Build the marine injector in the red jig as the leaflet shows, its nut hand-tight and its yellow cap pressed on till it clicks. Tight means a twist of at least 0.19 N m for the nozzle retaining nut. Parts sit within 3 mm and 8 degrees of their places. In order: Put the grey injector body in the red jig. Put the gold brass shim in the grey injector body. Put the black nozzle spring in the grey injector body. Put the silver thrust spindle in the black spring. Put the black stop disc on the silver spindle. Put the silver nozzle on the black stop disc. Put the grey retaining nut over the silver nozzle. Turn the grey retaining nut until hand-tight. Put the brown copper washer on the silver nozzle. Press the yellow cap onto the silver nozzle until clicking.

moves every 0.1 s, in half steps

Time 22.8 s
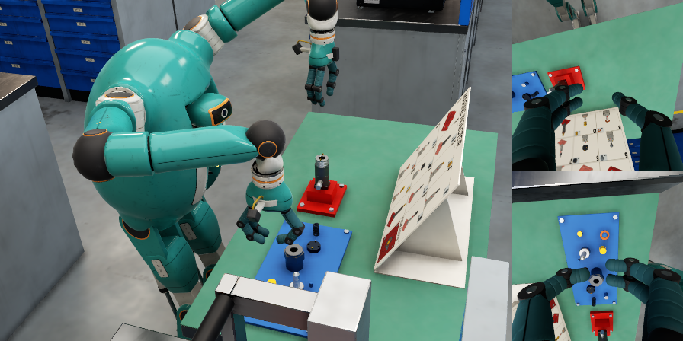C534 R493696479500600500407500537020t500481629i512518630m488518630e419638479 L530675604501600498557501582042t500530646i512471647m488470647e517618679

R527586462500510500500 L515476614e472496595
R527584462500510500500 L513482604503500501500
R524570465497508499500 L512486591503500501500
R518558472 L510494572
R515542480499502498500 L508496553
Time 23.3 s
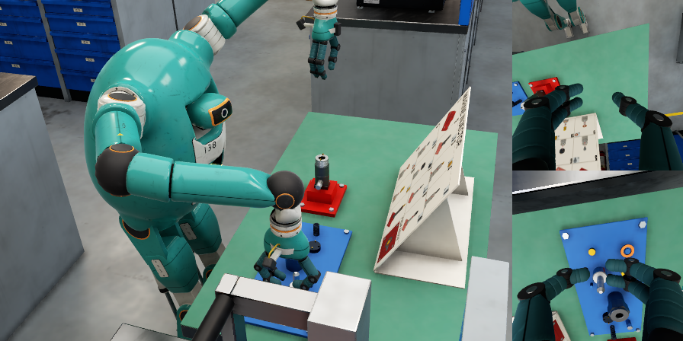C534 R500716470499600500410499543020t500481629i512518630m488518630e427646478 L533671631500600499557501582042t500530646i512471647m488470647e510619701

R509526485 L506498534
R505516491 L502500519
L501500508
hold
hold
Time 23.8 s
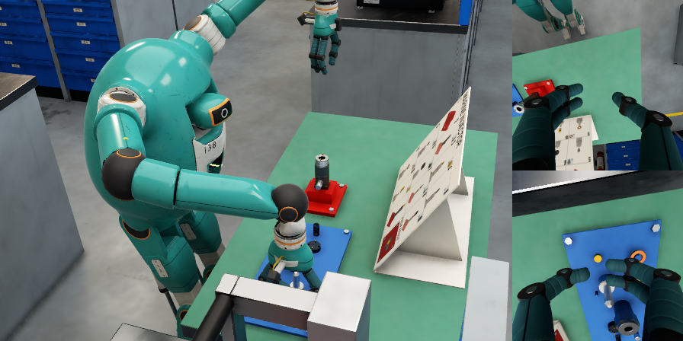C534 R501720467500600500410500544020t500481629i512518630m488518630e429648478 L534671636500600500557500582042t500530646i512471647m488470647e508620705

hold
hold
R502510499
R501522497
R501536497e507508501
R502544499
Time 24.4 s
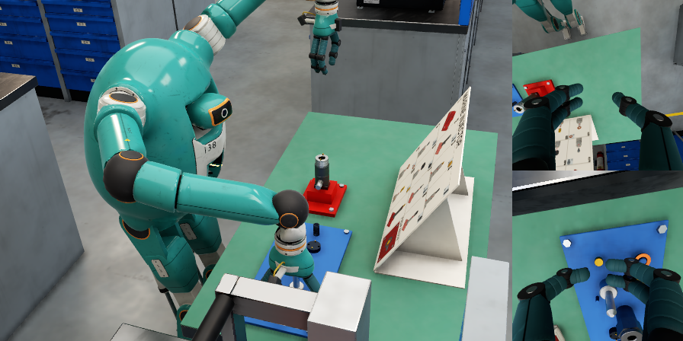C534 R501725467500600500410500544020t500481629i512518630m488518630e430649479 L534670636500600500557500582042t500530646i512471647m488470647e508620705

R503538501
R500530500 L500500500
R499520498
R498514501
R500508500
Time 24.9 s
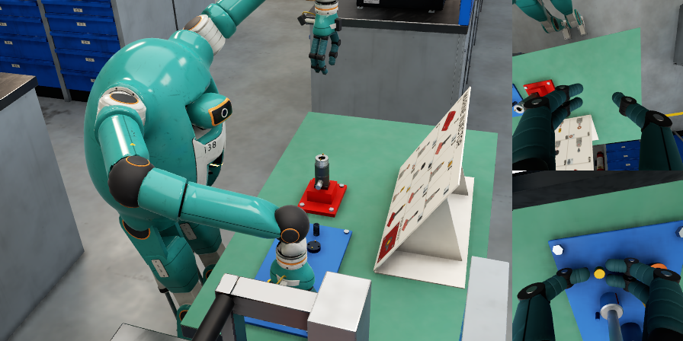C534 R501732467500600500410500544019t500481629i512518630m488518630e431652479 L534670636500600500557500582042t500530646i512471647m488470647e508620705

hold
Rm500500501
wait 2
R501502502t500499501i500500501
Rt500504501i500496501m500497501
Rm500496501
Rt500505500i500495500m500495500
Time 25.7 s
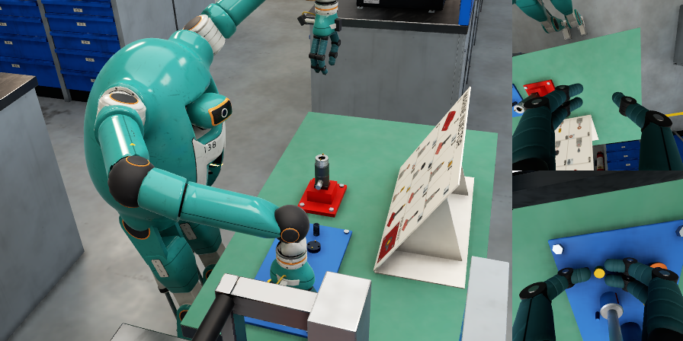C534 R501732467500600500410500544015t500484630i512516631m488516630e431652479 L534670636500600500557500582042t500530646i512471647m488470647e508620705

R500502500t500504500i500495500m500495500
Ri500495500m500495500
Rt500503500i500495500m500496500
Rt500498500i500495500m500495500
Rt500500499i500500499m500500499
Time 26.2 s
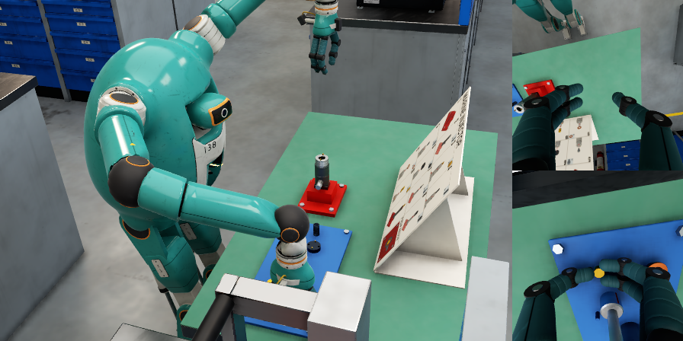C534 R501732467500600500410500544006t500487630i512510631m488510631e431652479 L534670636500600500557500582042t500530646i512471647m488470647e508620705

Rt500501498i500499499m500499499
Ri500500499m500500499
Rt500503499i500499500m500499500
hold
hold
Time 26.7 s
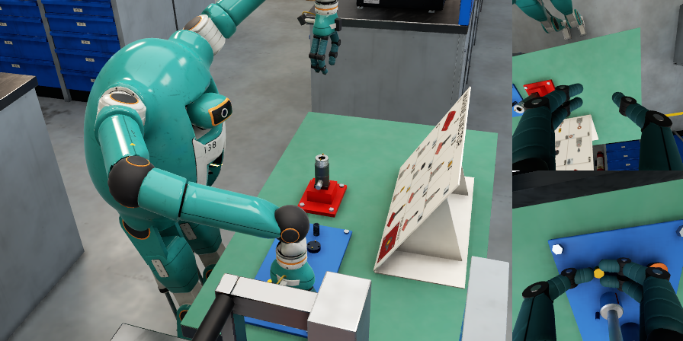C534 R501732467500600500410500544006t500487629i512510630m488510630e431652479 L534670636500600500557500582042t500530646i512471647m488470647e508620705

R500490500
R501474502
R503448507i500498499m500498499
R503428516
R509418540500498500500
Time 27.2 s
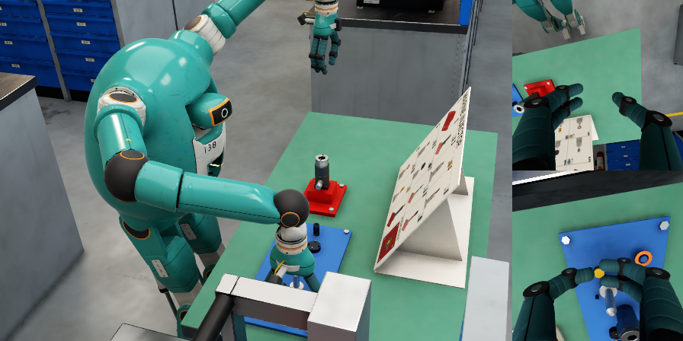C534 R502722469500600500410500544006t500487629i512510631m488510630e430648479 L534670636500600500557500582042t500530646i512471647m488470647e508620705

R516418565
R520426585500498500500
R523438597500496500500e524470514
R524452603e531472517
R525460607501496502500
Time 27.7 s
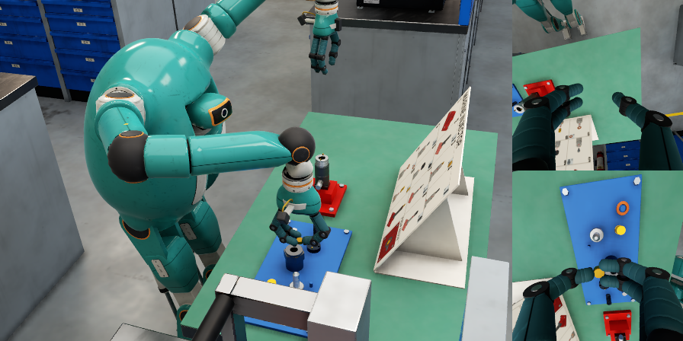C534 R507703492501600499409501541006t500487629i512510631m488510630e434640482 L534670636500600500557500582042t500530646i512471647m488470647e508620705

R526466609
R524472610500496500500
R525478611500494500500
R526482613
R526486613502496499500e563484544
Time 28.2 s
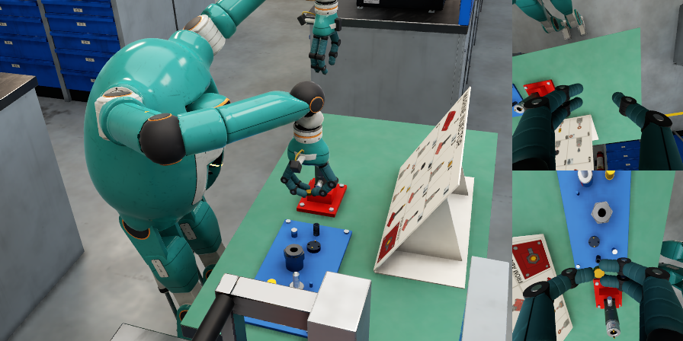C534 R515696523500600499407500538006t500487629i512510631m488510630e449636490 L534670636500600500557500582042t500530646i512471647m488470647e508620705

R528490612502496499500
R526494613
R526496613500498500500
R524500603
R522504589502498499500
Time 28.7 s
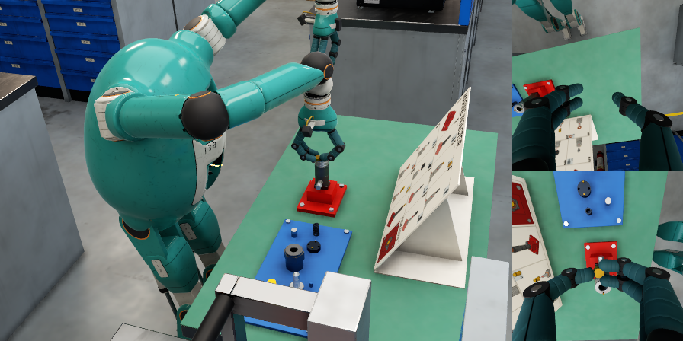C534 R522694554499600499406500535006t500487629i512510631m488510630e466634505 L534670636500600500557500582042t500530646i512471647m488470647e508620705

R515506570
R512506552
R508504534
R504502520
hold
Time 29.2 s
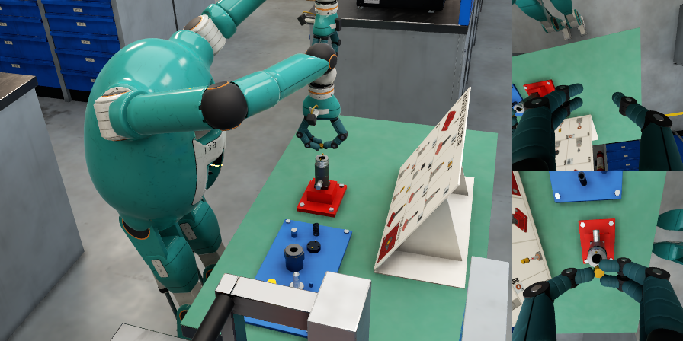C534 R525695567500600500406500535006t500487629i512510631m488510630e473634514 L534670636500600500557500582042t500530646i512471647m488470647e508620705

hold
hold
R500502500
hold
hold
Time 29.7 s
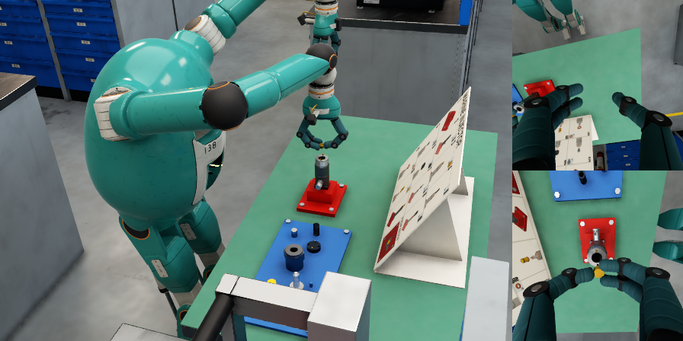C534 R525695567500600500406500535006t500487629i512510631m488510630e473635514 L534670636500600500557500582042t500530646i512471647m488470647e508621705

hold
R499508494
R500516489500498500500
R500522489
R499524492
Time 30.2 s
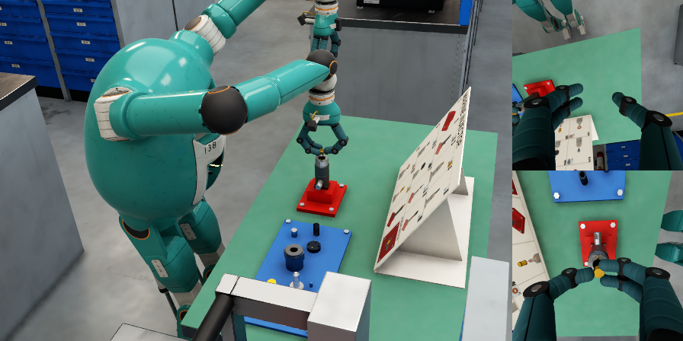C534 R525699566500600500406500534006t500487629i512510631m488510630e473636513 L534670636500600500557500582042t500530646i512471647m488470647e508621705

R499520494
R501514497
R500508500
hold
hold
Rt500501500
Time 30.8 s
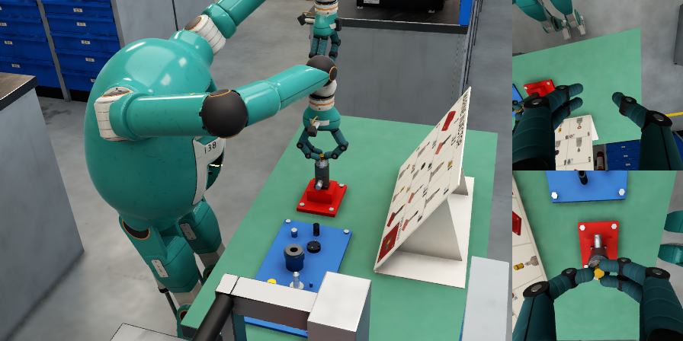C534 R525702565500600500406500534006t500487629i512510630m488510630e473638512 L534670636500600500557500582042t500530646i512471647m488470647e508620705

Ri500499500m500499500
Rt500499500i500501500m500501500
Rt500498500i500503500m500503500
Rt500496500i500504500m500504500
Rt500495500i500505500m500505500
